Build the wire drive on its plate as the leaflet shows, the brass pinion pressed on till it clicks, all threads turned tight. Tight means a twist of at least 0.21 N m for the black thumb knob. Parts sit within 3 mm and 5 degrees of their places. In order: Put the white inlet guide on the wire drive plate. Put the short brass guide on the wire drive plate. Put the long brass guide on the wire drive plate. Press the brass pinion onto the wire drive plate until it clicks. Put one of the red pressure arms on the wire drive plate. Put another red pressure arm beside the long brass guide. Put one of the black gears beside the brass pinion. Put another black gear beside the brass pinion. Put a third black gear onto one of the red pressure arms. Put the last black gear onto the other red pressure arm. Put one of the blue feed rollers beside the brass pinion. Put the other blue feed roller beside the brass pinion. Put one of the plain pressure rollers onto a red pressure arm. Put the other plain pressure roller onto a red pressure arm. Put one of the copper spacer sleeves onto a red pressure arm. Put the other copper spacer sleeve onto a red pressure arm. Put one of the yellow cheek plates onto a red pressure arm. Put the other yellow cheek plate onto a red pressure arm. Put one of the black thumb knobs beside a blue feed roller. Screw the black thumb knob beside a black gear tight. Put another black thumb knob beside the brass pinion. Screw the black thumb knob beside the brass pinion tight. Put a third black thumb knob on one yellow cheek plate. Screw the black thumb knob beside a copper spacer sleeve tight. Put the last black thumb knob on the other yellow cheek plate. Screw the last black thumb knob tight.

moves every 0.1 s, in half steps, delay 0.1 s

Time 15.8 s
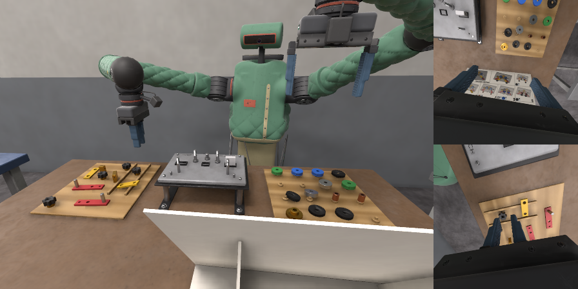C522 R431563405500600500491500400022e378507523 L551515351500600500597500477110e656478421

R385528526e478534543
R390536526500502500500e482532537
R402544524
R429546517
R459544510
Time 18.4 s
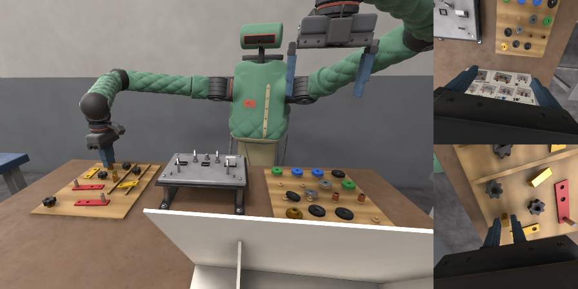C522 R401588418500600500488500401022e370521542 L551515351500600500597500477110e656479421

hold
R503496501500500500478
hold
hold
hold
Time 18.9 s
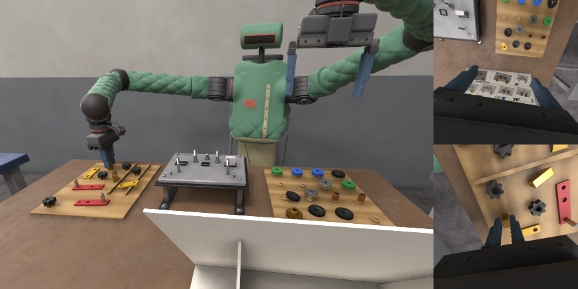C522 R401588418500600500488500401012e370521542 L551515351500600500597500477110e656479421

hold
hold
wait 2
R501468502
R503438501
R510418498e507474484
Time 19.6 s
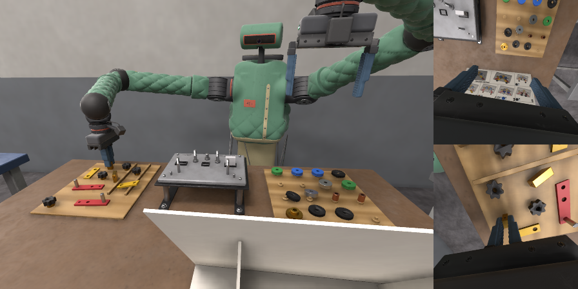C522 R400584418500600500488500401011e370520542 L551515351500600500597500477110e656479421

R522410496e509470475
R549414487e514468458
R579428477e520462441
R602442469500498500500e525460428
R613450466e531462419
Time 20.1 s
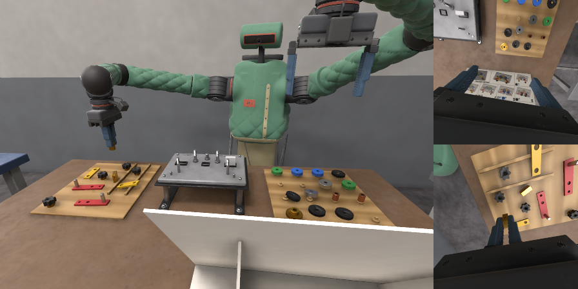C522 R410566415500600500488500401011e372513537 L551515351500600500597500477110e656478421

R615462465e534466416
R618468466e538466412
R620472466500498500500e542468410
R620476466e548470408
R621480463e551472407
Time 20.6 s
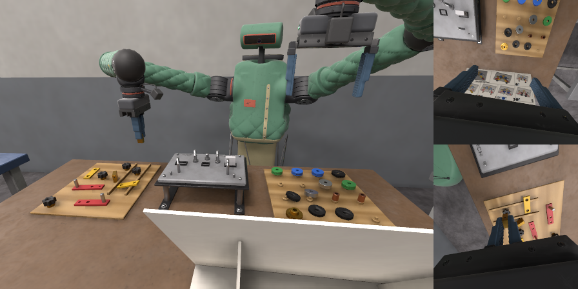C522 R444556405500600500489500401011e383500513 L551515351500600500597500477110e656478421

R623482464e557474404
R623486464500498500500e561478405
R623490464e566482405
R618494466e567486409
R602502470e563494419
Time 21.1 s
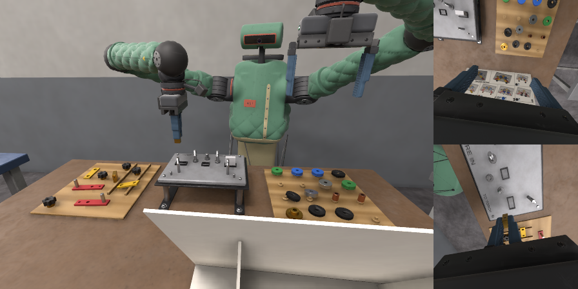C522 R474553395500600500490500400011e396494495 L551515351500600500597500477110e656478421

R577526478499498498500e549508433
R549548487
R522556496
R504550500
R499530503
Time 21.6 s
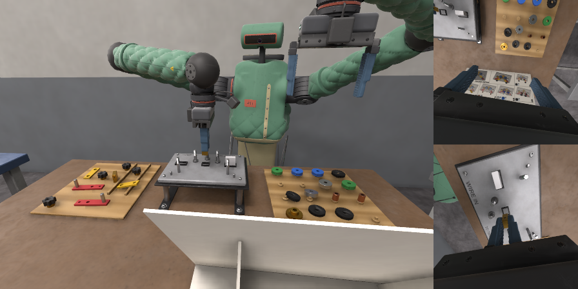C522 R492563389500600500491500400011e405496481 L552515351500600500597500477110e656478421

hold
hold
hold
hold
hold
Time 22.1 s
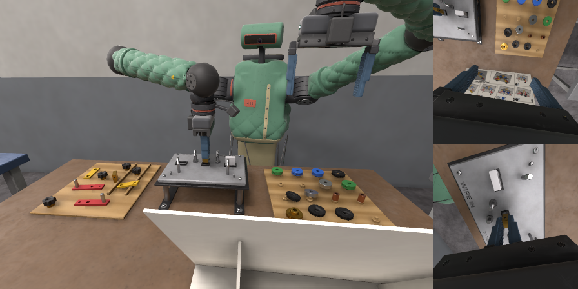C522 R492566389500600500491500400011e405497481 L552515351500600500597500477110e656478421

hold
R499498503
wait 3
R501498502
R503502503
R503504503501502502500
